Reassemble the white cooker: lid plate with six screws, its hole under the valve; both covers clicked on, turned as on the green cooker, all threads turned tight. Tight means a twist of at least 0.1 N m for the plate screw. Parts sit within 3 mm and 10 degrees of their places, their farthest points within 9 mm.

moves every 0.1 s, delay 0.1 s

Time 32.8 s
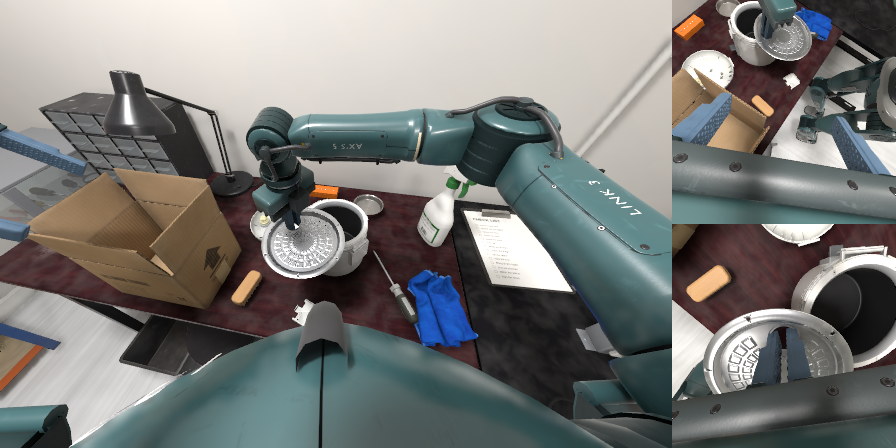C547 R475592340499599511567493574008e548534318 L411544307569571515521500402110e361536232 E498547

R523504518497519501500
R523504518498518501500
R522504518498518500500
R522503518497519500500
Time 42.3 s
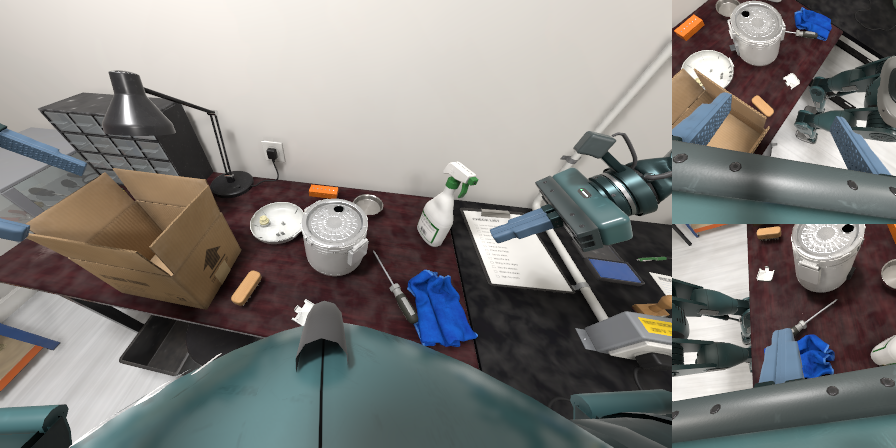C547 R563572313430571510514501599000e630536239 L411544307569571515521500402110e361536232 E498547

B498501462
B498501452
B497501443
B497502435
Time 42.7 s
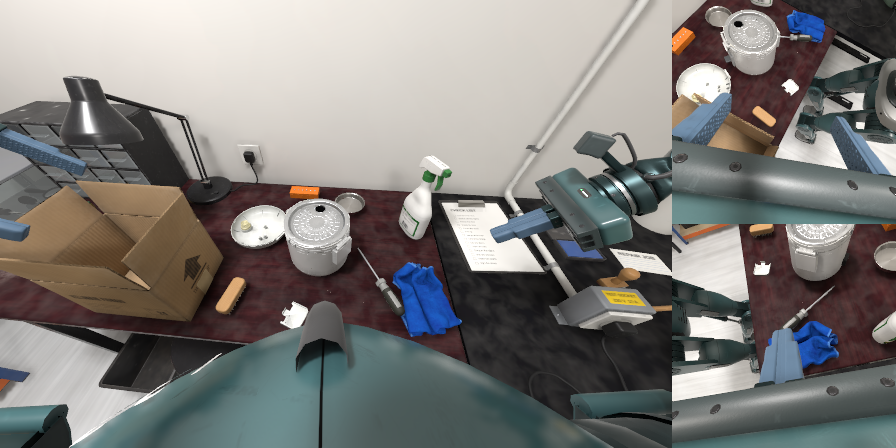C547 R563572313430571510514501599000e630536239 L411544307569571515521500402110e361536232 E498547

B497502430
B497502426
B497502422
B497502422
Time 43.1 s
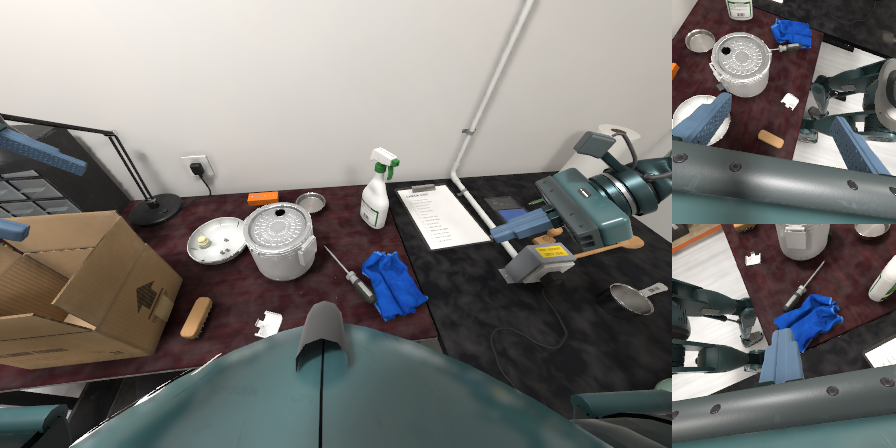C547 R563572313430571510514501599000e630536238 L411544307569571515521500402110e361536232 E498547

B497501423
B496501426
B497502430
B497502436
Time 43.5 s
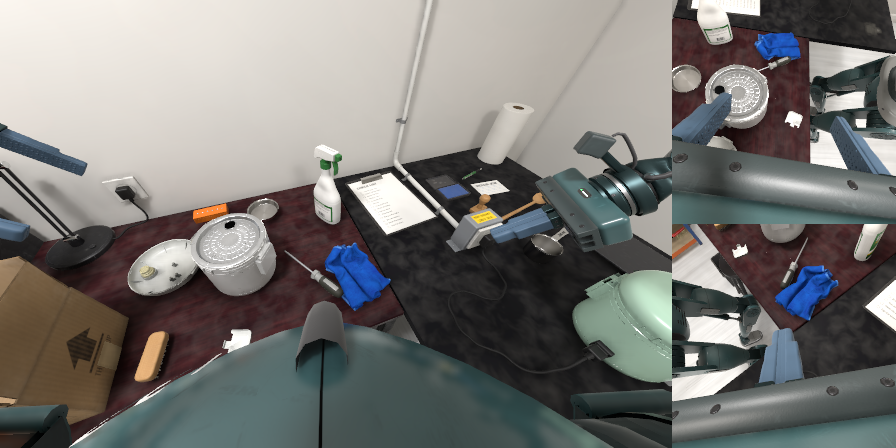C547 R563572313430571510514501599000e630536238 L411544307569571515521500402110e361536232 E498547

B498501444
B498501452
B498501462
B498501472
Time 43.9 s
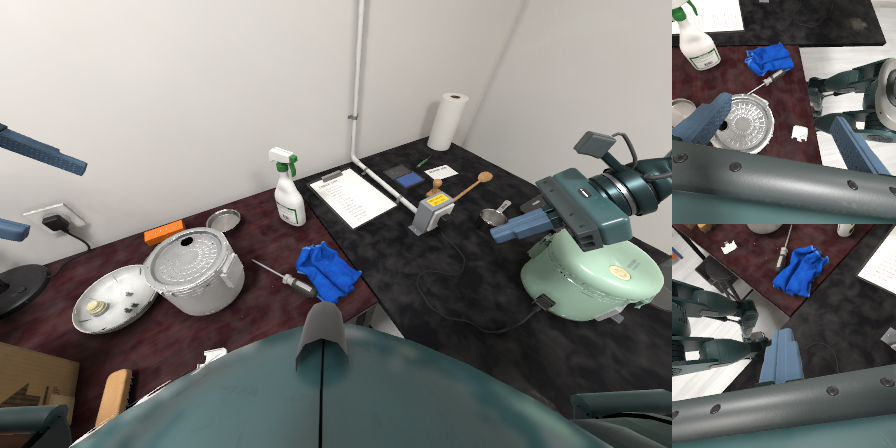C547 R563572313430571510514501599000e630536238 L411544307569571515521500402110e360536232 E498547

B499500484
hold
hold
hold
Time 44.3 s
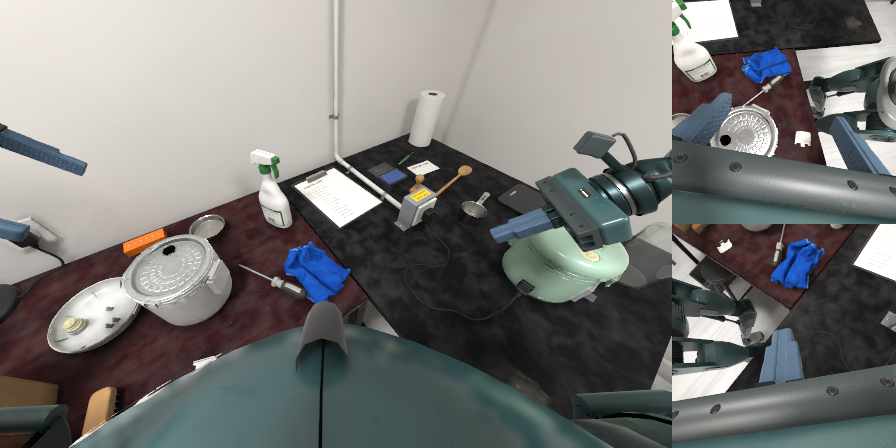C547 R563572313430571510514501599000e630536238 L411544307569571515521500402110e360536232 E498547

hold
hold
L492506507499492501460
L484512514498485501460
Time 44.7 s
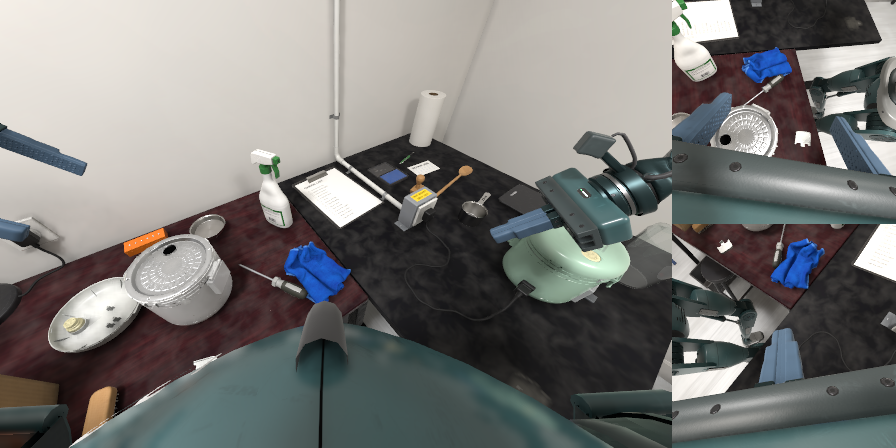C547 R563572313430571510514501599000e630536239 L411544307569571515521500402110e361536232 E498547

L481514516498482502460
L481514516498481502460
L481514515498481502460
L481514515498481502460
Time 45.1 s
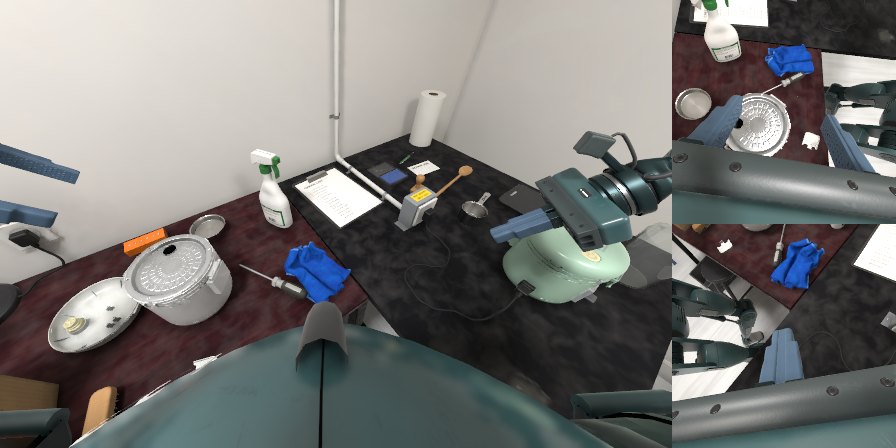C547 R563572313430571510514501599000e630536239 L404549314562573529545498410083e361536228 E498547

L480513515498481502460
L481513515498482502460
L480513516498481502460
L480514515498481502466
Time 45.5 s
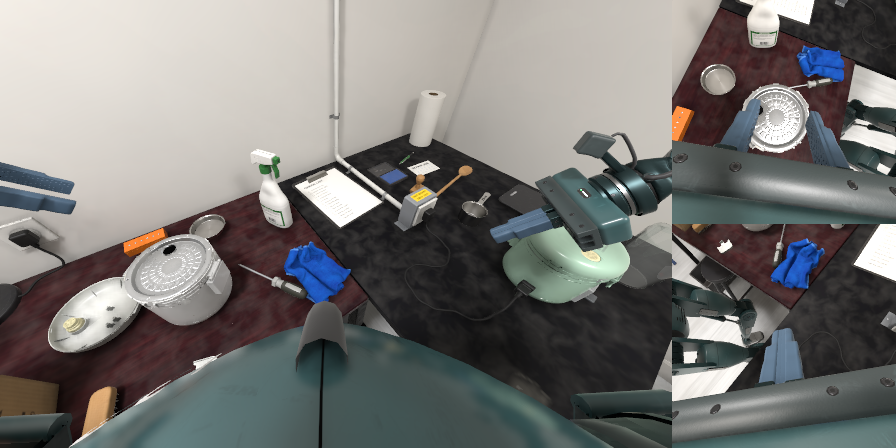C547 R563572313430571510514501599000e630536239 L396555320550576542568496426047e361535226 E498547

L480514515499482502500
L480514514498482502500
L480513514498481502500
L480513515498481502500
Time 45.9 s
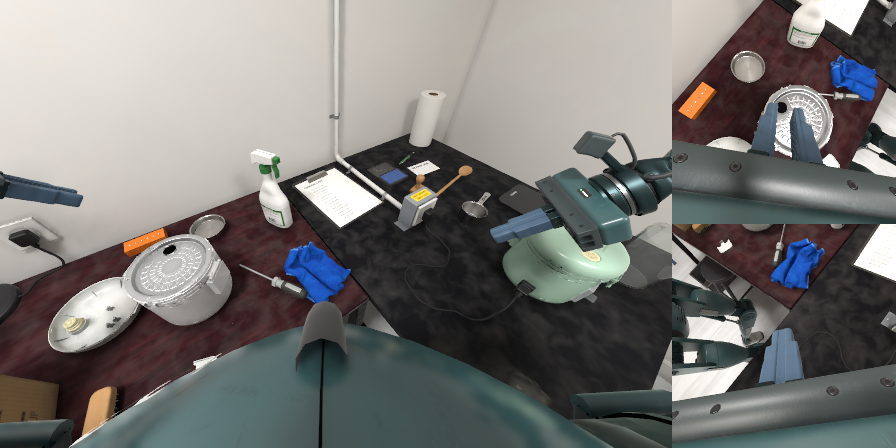C547 R563572313430571510514501599000e630536239 L387562327535578552585496448013e361535226 E498547

L481513514498482502500
L481513514498482502500
L480513513499481502500
L479514513498481502500
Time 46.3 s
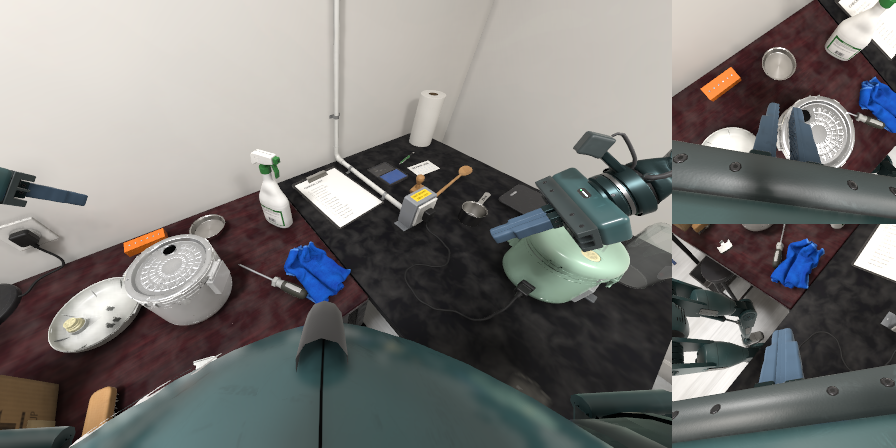C547 R563572313430571510514501599000e630536239 L379567334517581556596497474013e361535229 E498547

L480513513498482502500
L480513513498481501500
L481513512498481500500
L481514512498482499500
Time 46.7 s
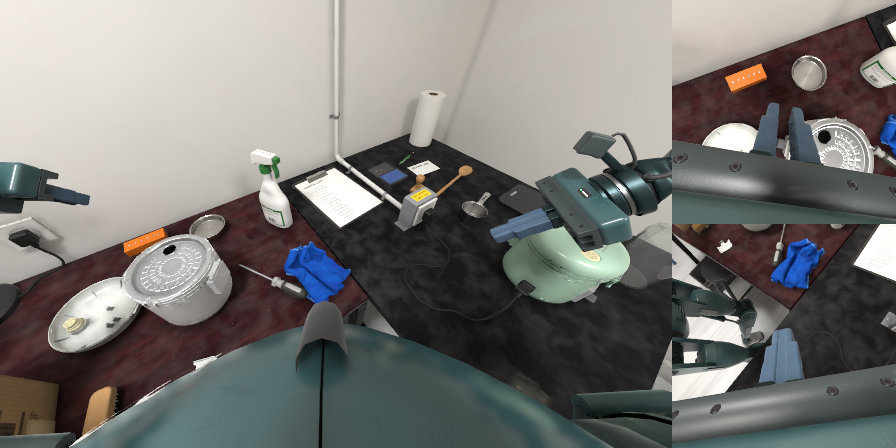C547 R563572313430571510514501599000e630536239 L370573339499583556600499502013e360535235 E498547

L481514512498482499500
L481513512498481499500
L481513512498481499500
L481514512498482499500
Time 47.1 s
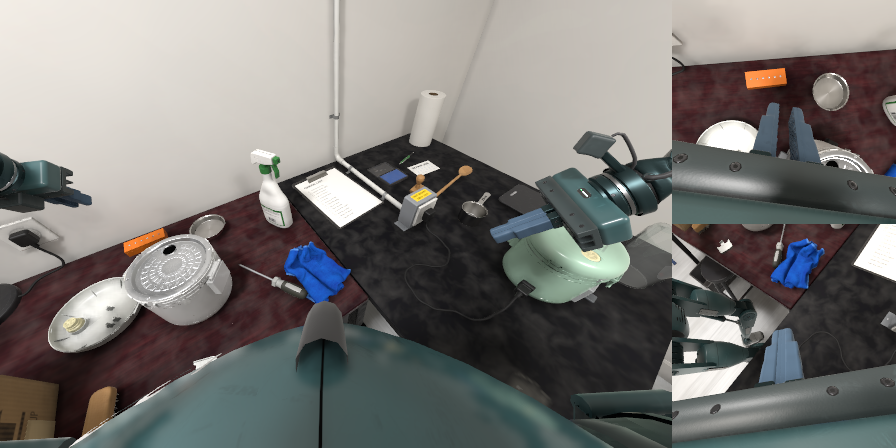C547 R563572313430571510514501599000e630536239 L362579345486585551595498530013e361537243 E498547

L481514512498482499500
L481513511498481499500e503502523
L482513511498481499500e504500523
L482512512498482499500e506503524
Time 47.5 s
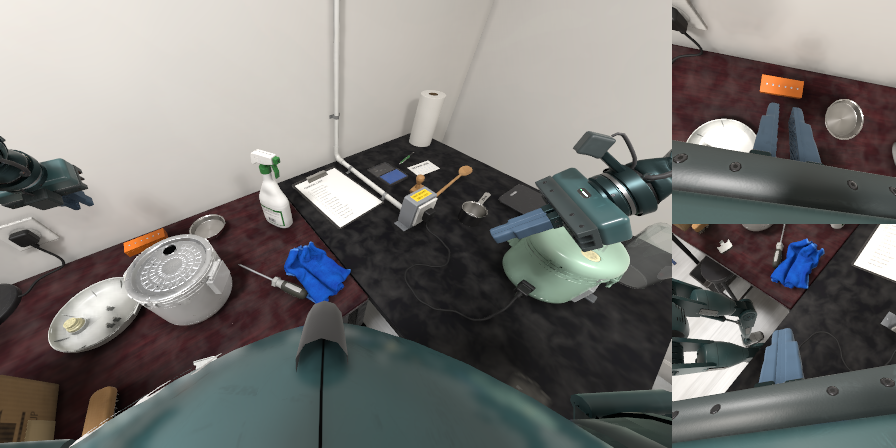C547 R563572313430571510514501599000e630536239 L353586350474587542583498555013e362539252 E498547

L482513511498482499500
L482514510498481498500
L483514510498482499500
L484515510498482499500
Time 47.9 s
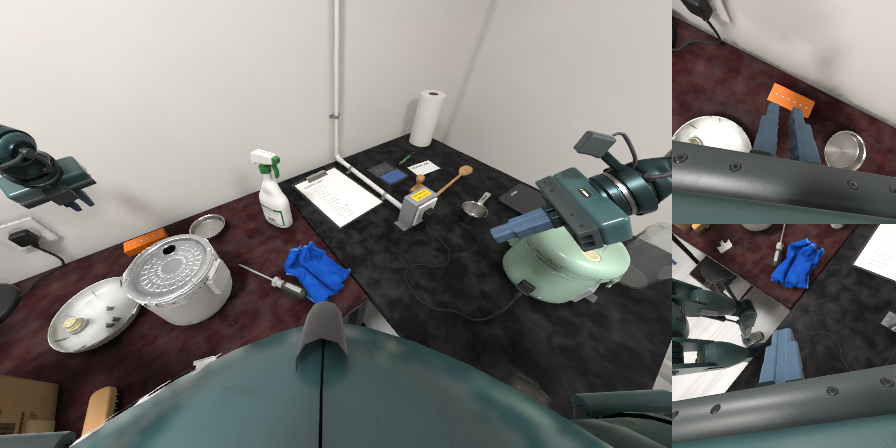C547 R563572313430571510514501599000e630536239 L345591355466589531564498576013e365541263 E498547

L486516508498482499500
L488518506498483499500
L491523506499489499500
L493529505
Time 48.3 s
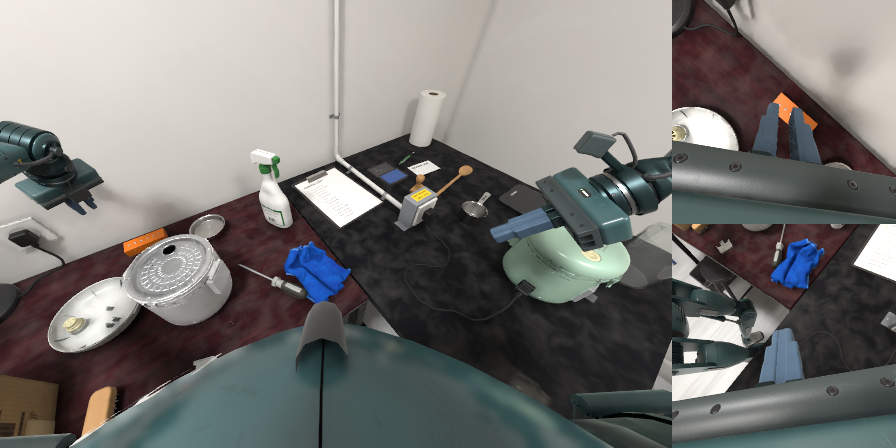C547 R563572313430571510514501599000e630536239 L339598359462591518542500591013e371544275 E498547

L496532503
L499533501
L500533501
L500533501
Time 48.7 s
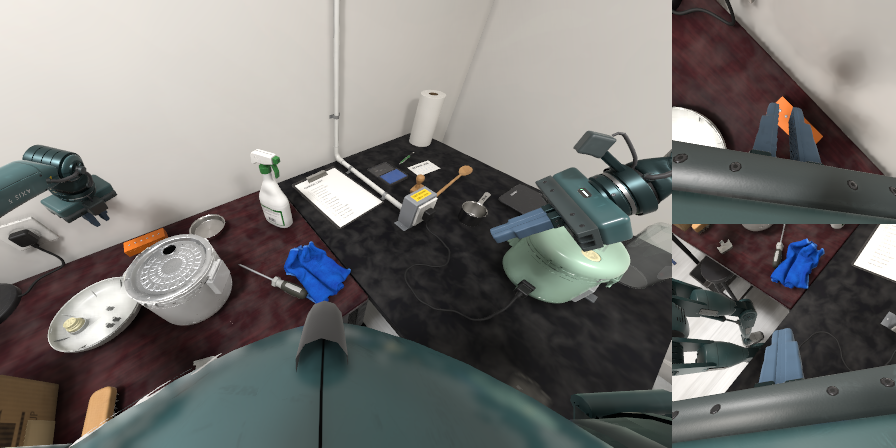C547 R563572313430571510514501599000e630536239 L337612361461591516538500592013e374549280 E498547

L500533500
L500530499
L500518500
hold
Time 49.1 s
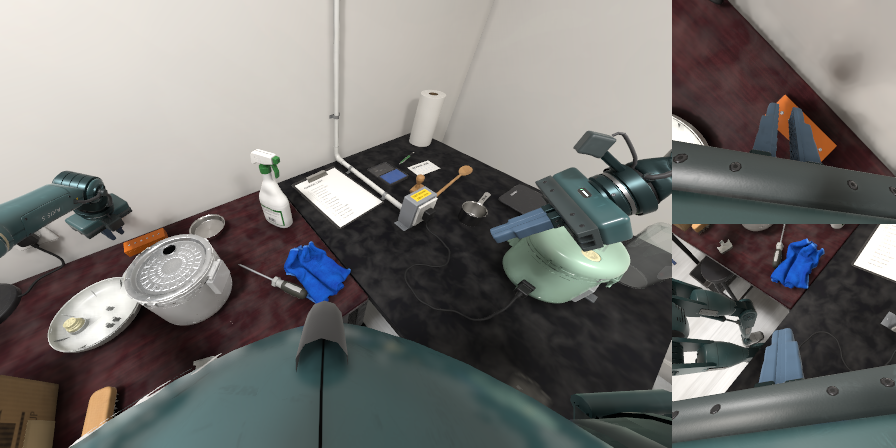C547 R563572313430571510514501599000e630536239 L337626361461591516538500592013e378555282 E498547

hold
hold
L499508501
L498515503500500501500
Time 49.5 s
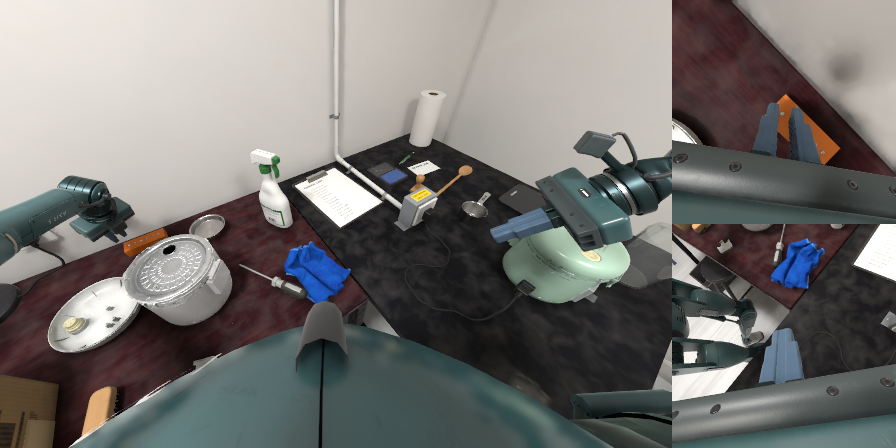C547 R563572313430571510514501599000e630536239 L337628361461591516538500592013e378556283 E498547

L499516502
L499512501
L499506500
hold
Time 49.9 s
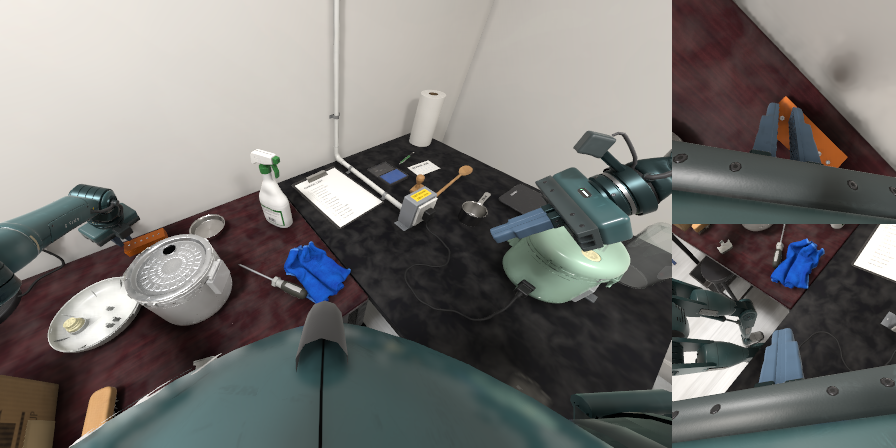C547 R563572313430571510514501599000e630536239 L336634362461590516538500592013e382559286 E498547

L500500500
hold
L500501500
L500503500499501500500
L499504500
L499504501
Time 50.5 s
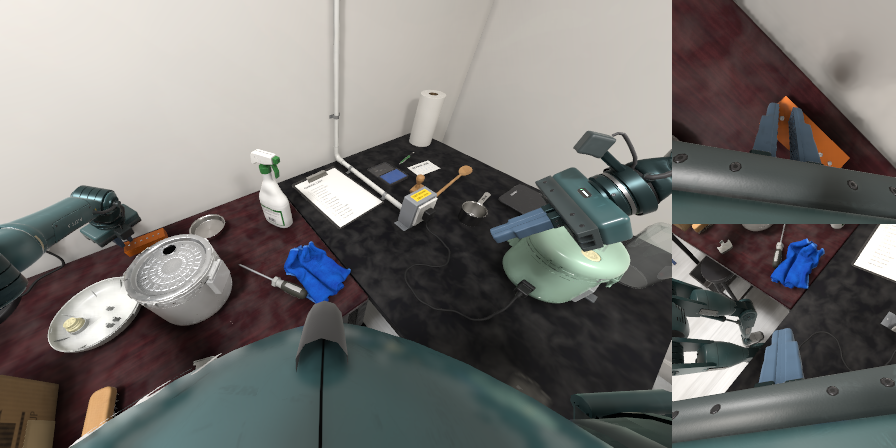C547 R563572313430571510514501599000e630536239 L336635362461591516539501592013e383560286 E498547

L500504501
L500504500
L499504499
L500503500
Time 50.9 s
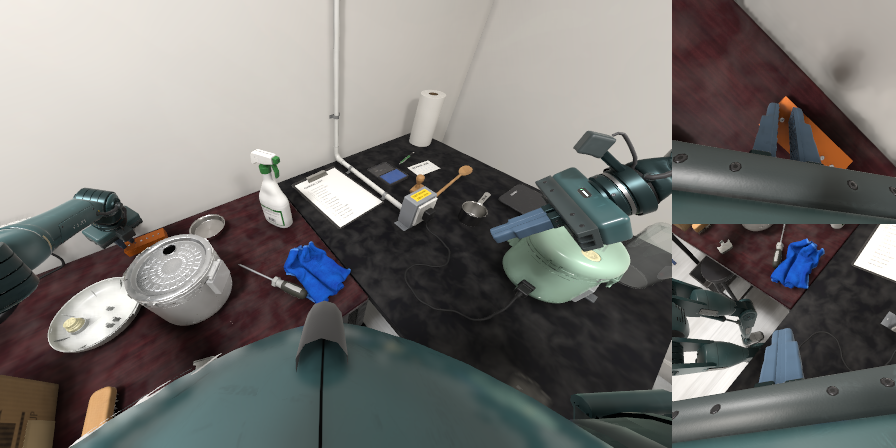C547 R563572313430571510514501599000e630536239 L336636362461591516539501592013e384561288 E498547

L500500500
hold
hold
hold
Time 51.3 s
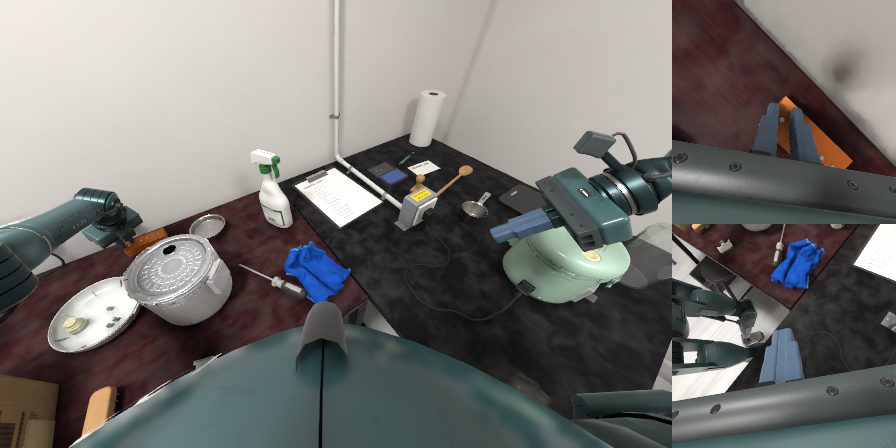C547 R563572313430571510514501599000e630536239 L336636362461591516539501592013e384561288 E498547

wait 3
L499500500500500499497
hold
L500500500500500500497
hold
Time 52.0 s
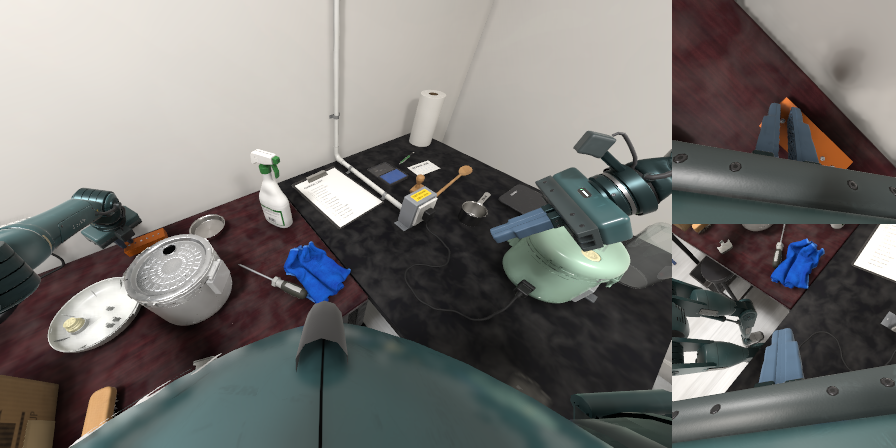C547 R563572313430571510514501599000e630536239 L336636362461591516539500592010e385561288 E498547

L500500500500500500497
hold
hold
hold
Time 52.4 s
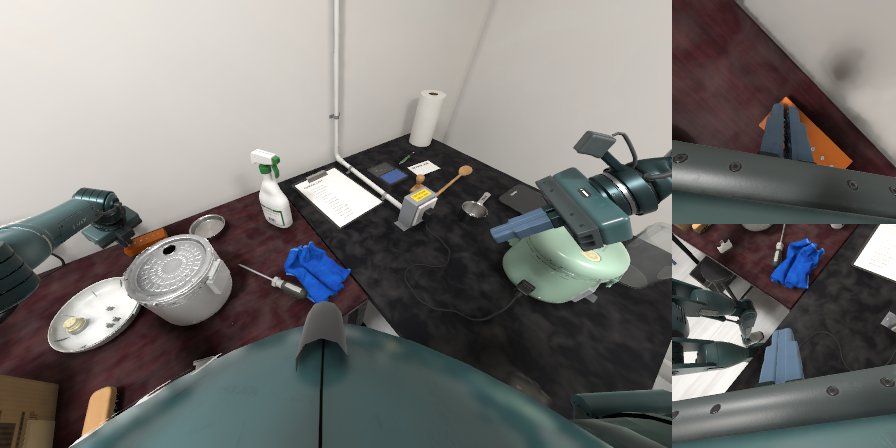C547 R563572313430571510514501599000e630536239 L336636362461591516539500592004e385561288 E498547

hold
L500500500500500500507
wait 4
L500498500
L500496500
L499495500
L499494499
L500492500
